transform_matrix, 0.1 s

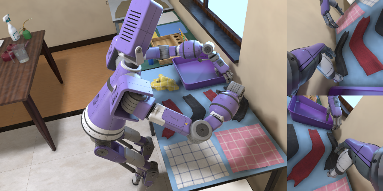R 604 -79 885, 0 0 -100, 60 80 0, 73, tips 15 3 124, 21 91 126, 4 91 125, -12 92 122. L 652 170 875, 25 10 -96, -37 93 0, 73, tips 15 -3 125, 21 -91 126, 4 -92 125, -12 -92 122. Base. Camera 80 -982 1876, 3 75 -66, 98 -16 -13
right matrix: -0.799 0.601 -0.002 0.604 0.601 0.799 -0.003 -0.079 0.000 -0.004 -1.000 0.885; gripper: 0.073; thumb: 0.015 0.003 0.124; index: 0.021 0.091 0.126; middle: 0.004 0.091 0.125; ring: -0.012 0.092 0.122
left matrix: -0.894 -0.369 0.255 0.652 -0.355 0.929 0.102 0.170 -0.274 0.001 -0.962 0.875; gripper: 0.073; thumb: 0.015 -0.003 0.125; index: 0.021 -0.091 0.126; middle: 0.004 -0.092 0.125; ring: -0.012 -0.092 0.122
base: 0.000 0.000 0.000

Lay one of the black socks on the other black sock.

right matrix: -0.799 0.602 0.002 0.617 0.602 0.799 -0.004 -0.074 -0.004 -0.002 -1.000 0.867; gripper: 0.062; thumb: 0.015 0.008 0.125; index: 0.021 0.081 0.126; middle: 0.004 0.082 0.125; ring: -0.012 0.082 0.122
left matrix: -0.897 -0.345 0.276 0.663 -0.331 0.939 0.098 0.165 -0.293 -0.004 -0.956 0.861; gripper: 0.063; thumb: 0.015 -0.007 0.125; index: 0.021 -0.081 0.126; middle: 0.004 -0.082 0.125; ring: -0.012 -0.082 0.122
